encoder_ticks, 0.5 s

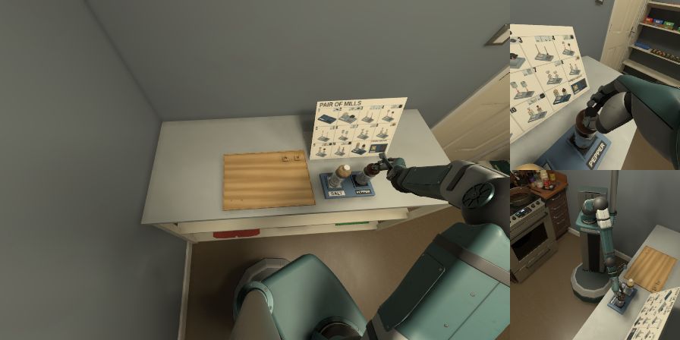R joints -28 47 102 -15 43, 614 336 183, 4 49 -87, 100 -9 0, 20, tips 15 28 124, 24 63 125, 6 63 125. Torso joints 772. Base. Head 62 62. Camera -30 230 885, 22 42 -88, 88 -47 0
1727,2580,3207,1882,2539,20,15,28,124,24,63,125,6,63,125,772,0,0,2048,2754,2753

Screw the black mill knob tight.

1722,2582,3161,1974,2390,24,15,25,124,24,66,126,6,66,125,772,0,0,2048,2753,2753
